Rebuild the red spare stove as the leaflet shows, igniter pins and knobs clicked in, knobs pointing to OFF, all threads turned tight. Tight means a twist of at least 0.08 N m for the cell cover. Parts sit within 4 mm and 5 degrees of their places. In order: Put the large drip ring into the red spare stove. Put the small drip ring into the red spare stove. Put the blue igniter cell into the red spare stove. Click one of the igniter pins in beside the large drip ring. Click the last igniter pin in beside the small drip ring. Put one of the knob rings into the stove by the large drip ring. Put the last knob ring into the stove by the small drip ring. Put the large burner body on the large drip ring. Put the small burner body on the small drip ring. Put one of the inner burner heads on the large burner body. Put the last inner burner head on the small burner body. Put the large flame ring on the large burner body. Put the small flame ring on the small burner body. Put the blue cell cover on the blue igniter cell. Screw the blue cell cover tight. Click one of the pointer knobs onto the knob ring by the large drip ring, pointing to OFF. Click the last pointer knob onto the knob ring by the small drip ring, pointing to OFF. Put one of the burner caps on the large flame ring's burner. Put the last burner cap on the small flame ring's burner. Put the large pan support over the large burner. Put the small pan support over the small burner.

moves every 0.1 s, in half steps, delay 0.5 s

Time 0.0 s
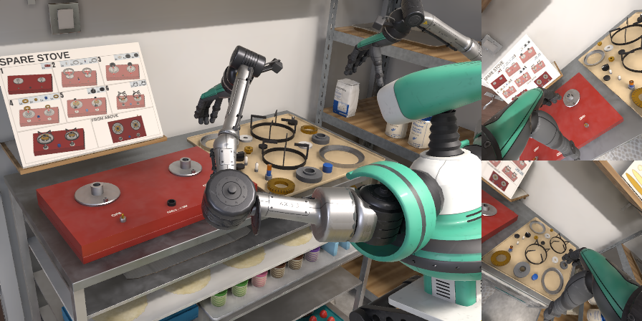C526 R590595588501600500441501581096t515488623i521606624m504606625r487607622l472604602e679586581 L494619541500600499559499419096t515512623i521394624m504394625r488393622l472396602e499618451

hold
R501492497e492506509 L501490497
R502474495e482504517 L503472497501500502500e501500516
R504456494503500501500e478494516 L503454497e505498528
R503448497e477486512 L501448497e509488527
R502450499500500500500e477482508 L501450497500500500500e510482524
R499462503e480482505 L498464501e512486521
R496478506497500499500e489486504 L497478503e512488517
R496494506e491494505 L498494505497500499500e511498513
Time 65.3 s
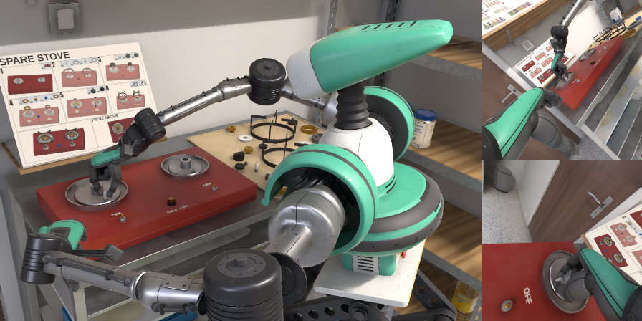C526 R423658520494600502401494516002t516535624i516558625m507545563r490543556l479542551e520593561 L428652444494592538513539409090t515506625i521401626m504401625r488400622l472401604e505602369

R503476501m500500503r500500504l500499504
R508454506m500500502r500500502l501499504
R532452525500496500500m500500502l500500502
R558464548500494500500r500500501l500500501
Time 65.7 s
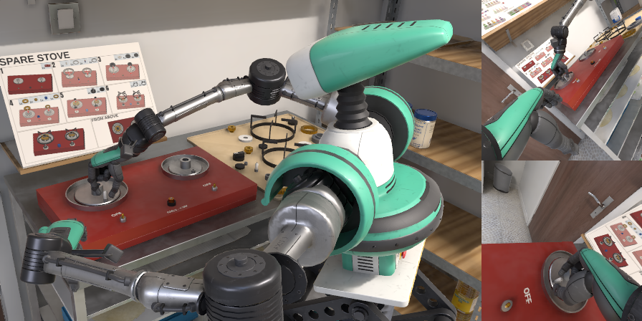C526 R423658520494600502401494516010t515529624i515564625m507545566r490541559l479541553e520593561 L428652444494592538513539409090t515506625i521401626m504401625r488400622l472401604e505602369

R574482563499494498500m499501502e561468581
R583498569499494496500
R587506570501494496500
R588508572501494497500m500501501
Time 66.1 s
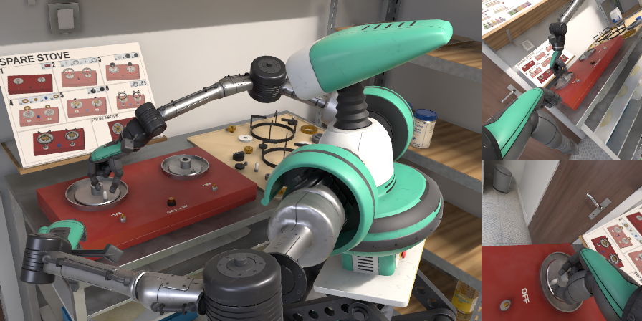C526 R423653520494600502401494516011t515528625i515565625m507543571r490540565l479539558e521591562 L428652444494592538513539409090t515506625i521401626m504401625r488400622l472401604e505602369

R588512572499494498500e586498568
R588514572499492496500
R586512572501492496500
R586514572501494496500
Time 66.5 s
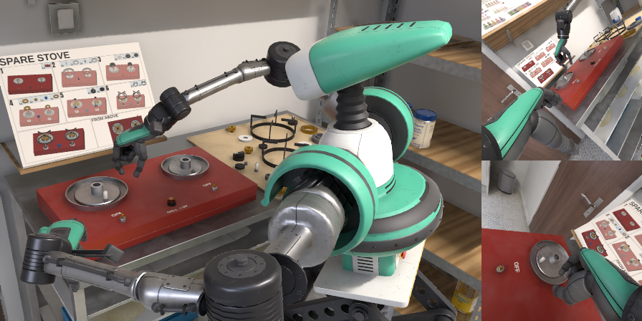C526 R438648532494600501401494511011t515528625i515565625m506543573r490540566l478539559e533585579 L428652444494592538513539409090t515506625i521401626m504401625r488400622l472401604e505603369

R586512572499494496500e605522540
R588512572499494496500e610524532
R588512572501494497500
R588512572501494497500
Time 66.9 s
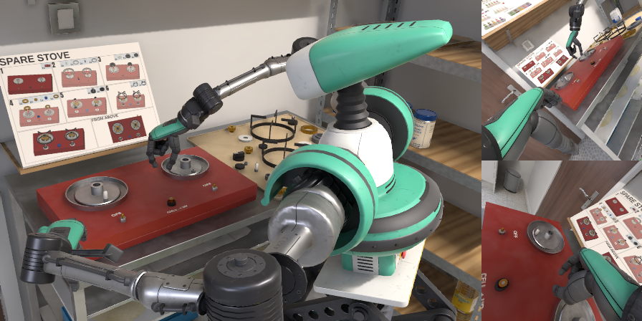C526 R457650548495600501400495506011t515528625i515565626m506544574r490540566l478539559e552585595 L428652444494592539513539409090t515506625i521401626m504401625r488400622l472401604e505602369

R588514572501494496500
R588512572499492496500
R588512573499492496500
R588514572501494496500
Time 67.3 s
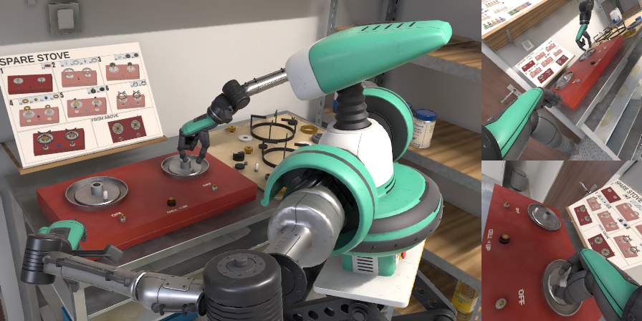C526 R476653563496600500400496502011t515528625i515565626m506544574r490540566l478539559e575591604 L428652444494592539513539409090t515506625i521401626m504401625r488400622l472401604e505602369

R587518570501494496500
R583522569501494497500e581556458
R571532558501494497500e563546462
R553538545e542534469
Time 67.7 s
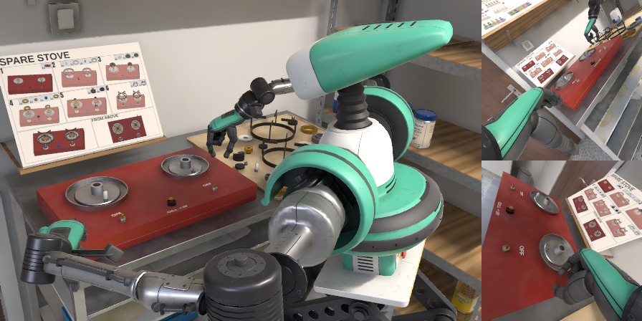C526 R495655578497600500400497497011t515528625i515565626m506544574r490540566l478539559e601602605 L428652444494592539513539409090t515506625i521401626m504401625r488400622l472401604e505602369

R532540527499498496500
R514532510499498498500
R505520502
R501506502
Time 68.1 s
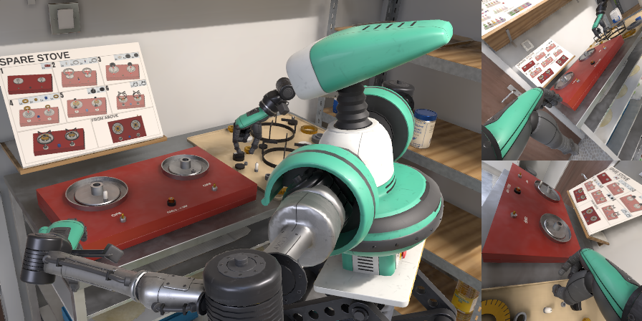C526 R513659593498600500400499492011t515528625i515565626m506544574r490540566l478539559e622615598 L428652444494592539513539409090t515506625i521401626m504401625r488400622l472401604e505602369

hold
hold
R500512500
R500526500
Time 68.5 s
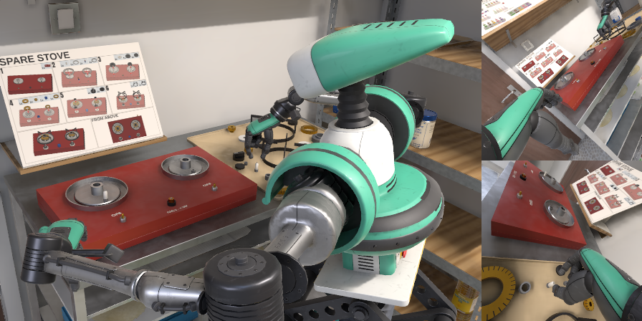C526 R521666599500600500401500490011t515528625i515565626m506544574r490540566l478539559e628619593 L428652444494592538513539409090t515506625i521401626m504401625r488400622l472401604e505602369

R502528499
R502522499
R500512500
hold
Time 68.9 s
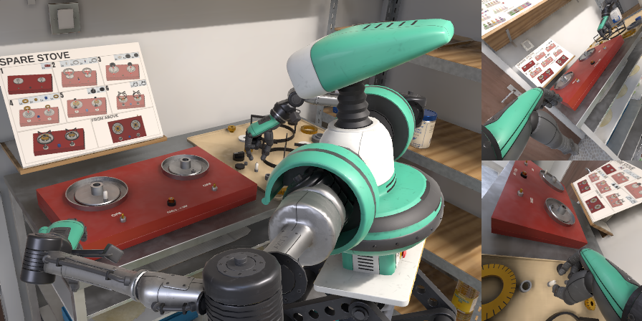C526 R521667600500600500401500490011t515528625i515565626m506544574r490540566l478539559e628619593 L428652444494592538513539409090t515506625i521401626m504401625r488400622l472401604e505602369

hold
Rt500504500i500497500
Rt500506500i500495500
Ri500495500
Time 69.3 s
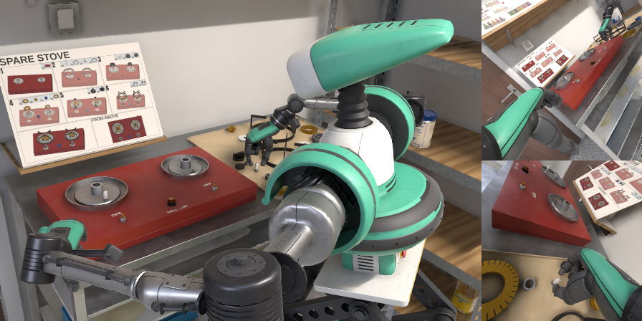C526 R521673600500600500401500490011t515528625i515565626m506544574r490540566l478539559e628619593 L428652444494592538513539409090t515506625i521401626m504401625r488400622l472401604e505602369

Rt500505500i501494500
Rt500505500i501494500
Rt500505500i501494500
Rt500501499i500498499
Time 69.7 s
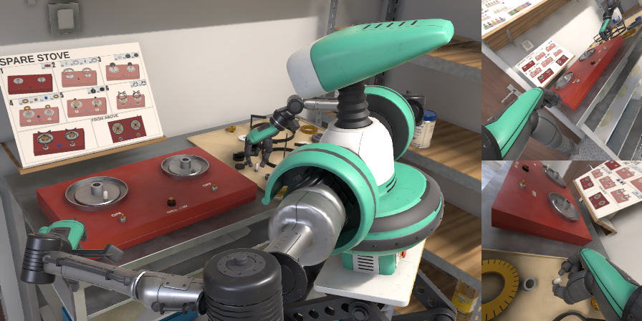C526 R521673600500600500401500490009t515530625i515564626m506544574r490540566l478539559e628619593 L428652444494592538513539409090t515506625i521401626m504401625r488400622l472401604e505602369

Rt500506497i501494497m500500499r500500499
Rt501512496i502489496m500500497r500500497l501500497
Rt501515495i502486495
R500498500m500500497r500500497
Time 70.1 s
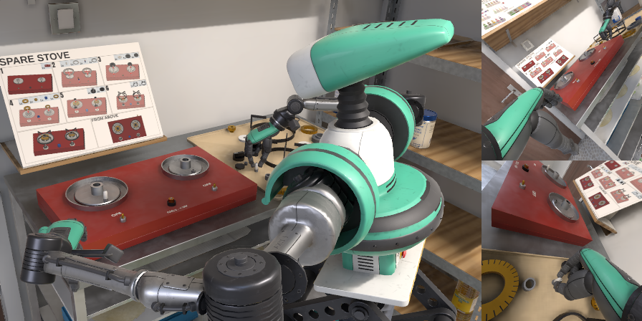C526 R521673600500600500401500490000t515536625i516558626m506544574r490540566l478539559e628619593 L428652444494592538513539409090t515506625i521401626m504401625r488400622l472401604e505602369

R500486500t502514495i502486494m500500497r500500497l501501497
R500472500m500500497
R502466499t502515495m500500497r500500497l500500498
R502466499i502486495m500500497r500500497l500500498
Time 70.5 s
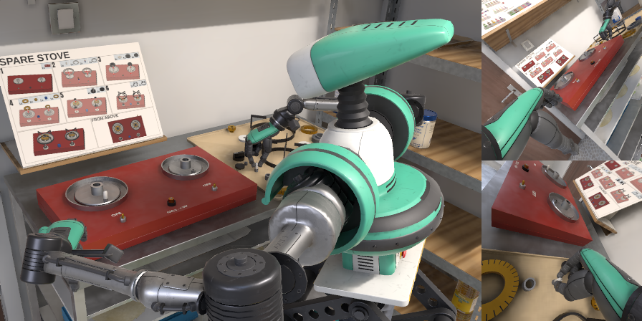C526 R521673600500600500401500490000t515537624i517556625m506544572r490540564l479539558e628619593 L428652444494592538513539409090t515506625i521401626m504401625r488400622l472401604e505602369

R500478500m500500497l500500498
Rm500500497r500501498l500501498
hold
Ri503485494m500500497r499501498l500501499
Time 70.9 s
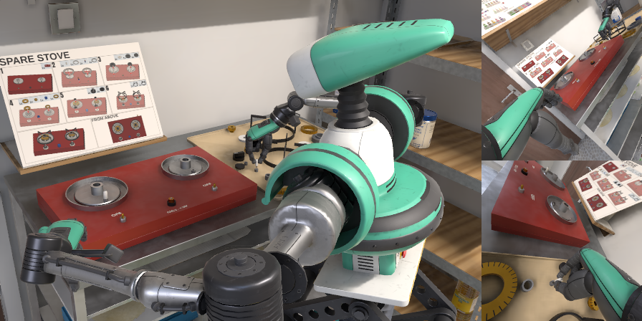C526 R521669600500600500401500490000t515537624i516556625m506544569r490540561l479540555e628619593 L428652444494592538513539409090t515506625i521401626m504401625r488400622l472401604e505602369

R499496498
R490484491500502500500
R477470482500504500500m500501500r500502499l500501499
R460466469500508500500
R445466455500510500500
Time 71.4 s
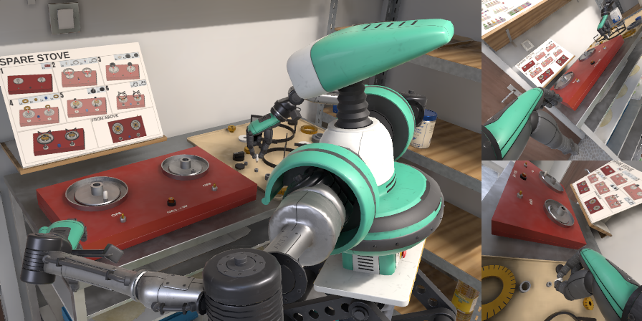C526 R521666600500600500401500490000t515537624i516556625m506544565r491541558l479540552e628618593 L428652444494592538513539409090t515506625i521401626m504401625r488400622l472401604e505602369

R433466447500510500500
R426466443501510502500
R425466441499512503500t503515494
R424468439499512503500
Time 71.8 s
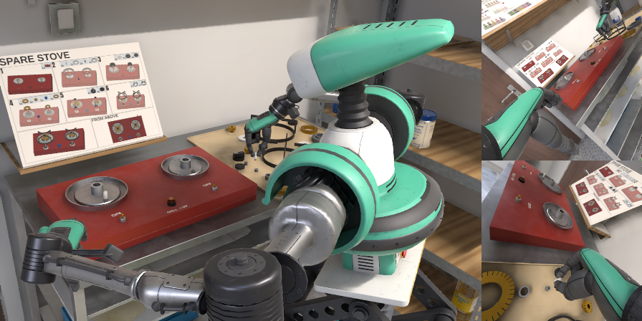C526 R519662598500600500400500491000t515537624i517556625m506545563r490542556l478541551e626617595 L428652444494592538513539409090t515506625i521401626m504401625r488400622l472401604e505602369

R424468439501512502500
R426470437501512502500
R426476437499512503500e401444496
R429484440499510503500e405450488
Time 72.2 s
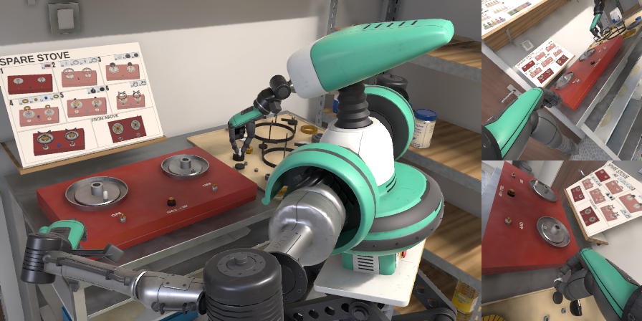C526 R505655587500600500400500499000t515537624i517556625m506545563r490543556l478542551e612608602 L428652444494592538513539409090t515506625i521401626m504401625r488400622l472401604e505602369

R442500452501508502500
R456518464501508502500
R476528481
R493528492
